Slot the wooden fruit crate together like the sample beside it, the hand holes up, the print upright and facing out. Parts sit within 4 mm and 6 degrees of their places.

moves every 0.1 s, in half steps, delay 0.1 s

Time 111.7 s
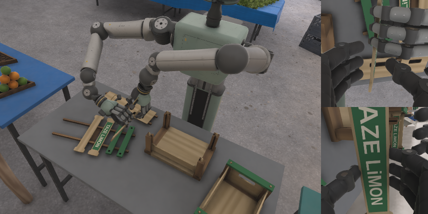C544 R470712440580539455534408481035t500473644i523526647m500526646r477526647e427647543 L483698447477597513416474547030t500524644i523477646m500477646r477477646e563597408

L492558512t500496500i500504500m500504500r500504500
L488562512500502500500r500504500
L487546509t500496500i500504500m500504500r500504500
L495524506i500504500m500504500r500504500
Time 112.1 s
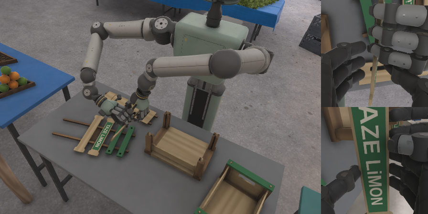C544 R470712440580539455534408481035t500473644i523526647m500526646r477526647e427647543 L481707449478597513417474549024t500522644i523480646m500480646r477480646e559603409

L503506503t500497500i500504500m500504500r500504500
Lt500497500i500504500m500504500r500504500
Lt500497500i500504500m500504500r500504500
L502498501t500497500i500504500m500504500r500504500
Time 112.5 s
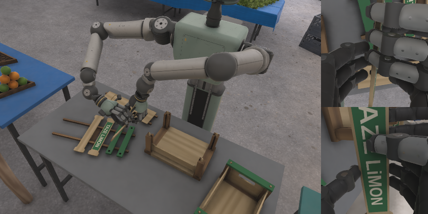C544 R470712440580539455534408481035t500473644i523526647m500526646r477526647e427647543 L480710449477596513417474549016t500518644i523485646m500484646r477485646e557605410

Lt500497500i500504500m500504500r500504500
Lt500497500i500504500m500504500r500505500
Lt500497500i500504500m500504500r500505500
Lt500497500i500504500m500504500r500505500
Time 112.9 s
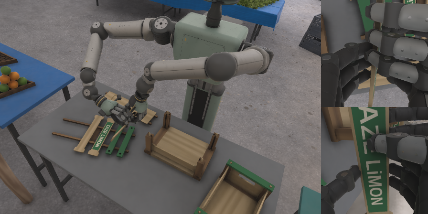C544 R470712440580539455534408481035t500473644i523526647m500526646r477526647e427647543 L480710449477597513417474549009t500515644i523489646m500489646r477489646e557605410

Lt500497501i500504500m500504500r500505500
Lt500497501i500499500m500505500r500500499
Lt500496499i500502499m500502499r500503499
Lt500486493i500508496m500507496r500508496
Lt500477487i500514494m500512494r500514494
Lt500476485i500515493m500514493r500515493
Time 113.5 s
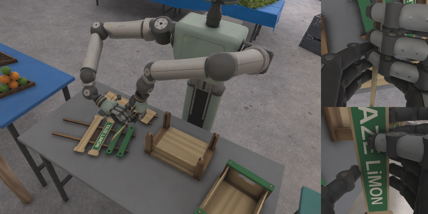C544 R470712440580539455534408481035t500473644i523526646m500526646r477526647e427647543 L480710449477597513417474549001t500512644i523492646m500493646r477493646e557605410

Lt500476486r500516493
Rt500520493i500488497m500488497r500488497 Lm500514493
Rt500507498i500496499m500496499r500496499 L502494501
Rt500499500i500501500m500501500r500501500 L502490501r500515493
hold
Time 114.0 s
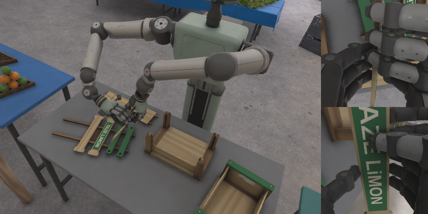C544 R470712440580539455534408481037t500472644i523527647m500527646r477526647e427647543 L480710449477597513417474549000t500511644i523493646m500493646r477494646e557605410

Rt500499500
R504496502t500499500i500499500m500500499r500501500
R504494502t500497500i500502500m500502500r500503500
Rt500492500i500507500m500507500r500508500 L504496500
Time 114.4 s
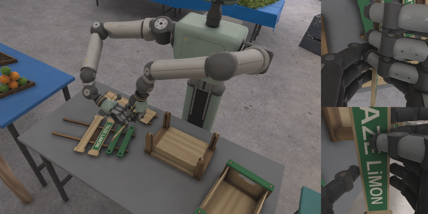C544 R470711440580539455534408481040t500471644i523528647m500528646r477528647e427647543 L480710449477596513417474549000t500511644i523492646m500493646r477494646e557605410

Rt500489500i500512499m500510500r500509499
Rt500488500i500516499m500511500r500511499
Rt500488501i500518499m500511501r500511500
Rt500488500i500518498m500511500r500511500
